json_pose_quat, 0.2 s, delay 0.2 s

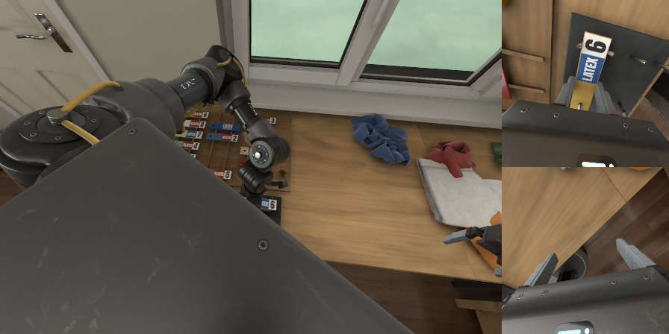R 517 -357 895, 0 0 -100, 0 -100 0, 110. L 301 193 774, 0 0 -100, -84 -55 0, 37. Head 40 60. Camera 101 43 1459, 38 32 -87, 64 -77 0
{"right": {"position": [0.517, -0.357, 0.895], "rotation": [0.000, -1.000, 0.000, 0.000], "gripper": 0.110}, "left": {"position": [0.301, 0.193, 0.774], "rotation": [0.001, -0.880, 0.474, 0.000], "gripper": 0.037}, "head": [0.697, 1.049]}

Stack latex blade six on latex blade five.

{"left": {"position": [0.301, 0.193, 0.773], "rotation": [0.000, -0.880, 0.474, 0.000], "gripper": 0.052}, "head": [0.695, 1.048]}
